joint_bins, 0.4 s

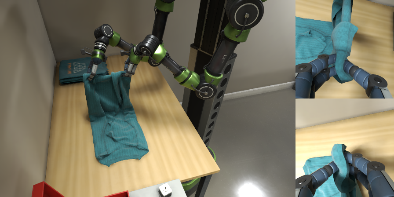R joints 13 3 127 44 -90 107, 553 -244 1109, 49 -3 -87, -37 -91 -18, 2, tips 0 -15 144, 12 4 147, -12 5 146. L joints -48 5 125 31 -84 118, 382 -173 1107, 37 -28 -88, -36 -92 14, 1, tips 0 3 145, 12 -17 146, -12 -14 146. Torso joints 729. Base. Camera 878 641 1716, -48 -60 -64, -79 62 1

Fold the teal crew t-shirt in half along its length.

120 131 125 121 128 135 0 128 128 128 128 128 128 128 128 128 135 126 129 135 124 125 0 128 128 128 128 128 128 128 128 128 128 128 128 128
